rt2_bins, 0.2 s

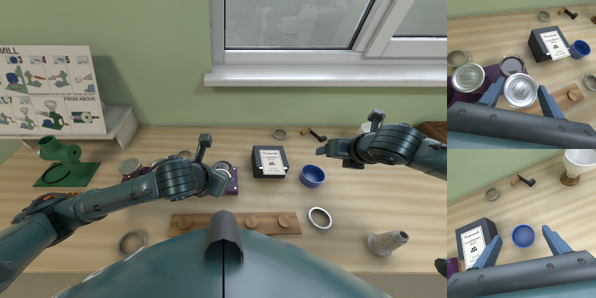R 452 -339 174, 59 -13 -80, -21 -98 0, 80. L 388 11 151, 55 -34 -76, -52 -85 0, 66. Base. Head 0 47. Camera 109 0 563, 68 0 -73, 0 -100 0

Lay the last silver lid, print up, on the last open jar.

0 128 128 128 128 128 128 71 136 130 126 128 128 128 112 128 128 128 128 128
